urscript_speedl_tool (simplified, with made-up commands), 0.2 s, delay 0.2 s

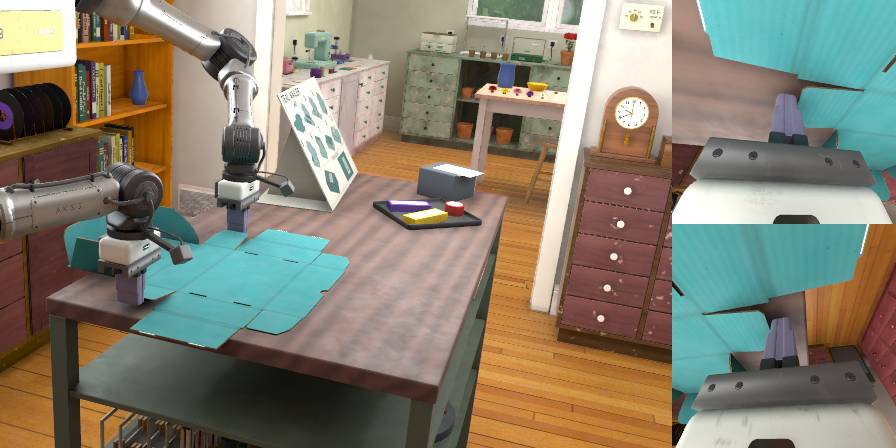R -286 489 1074, -1 100 0, -30 0 -95, 0. L -166 490 1455, 0 100 0, -30 0 -95, 0. Base. Camera 1371, 3 31 95, 100 -8 0

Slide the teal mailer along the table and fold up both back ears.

right: speedl(in_tool([0.000, -0.040, -0.086, 0.00, 0.00, 0.00]), a=5)
right: rq_move(255)
left: speedl(in_tool([-0.003, 0.040, -0.084, 0.00, 0.00, 0.00]), a=5)
left: rq_move(255)
set_base([0.000, 0.000, 0.00])
